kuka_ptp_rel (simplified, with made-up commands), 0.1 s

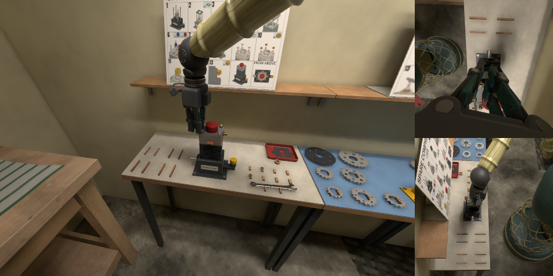R joints 156 6 38 105 -21 -61 159, 624 51 220, 0 1 -100, 92 -40 -1, 12. Torso joints 443. Camera 138 2 509, 82 2 -57, 2 -100 0

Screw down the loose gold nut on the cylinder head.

PTP_REL {A1 -1.08, A2 1.68, A3 1.84, A4 0.39, A5 -2.29, A6 -0.62, A7 -7.06}
GRIP(27.2)
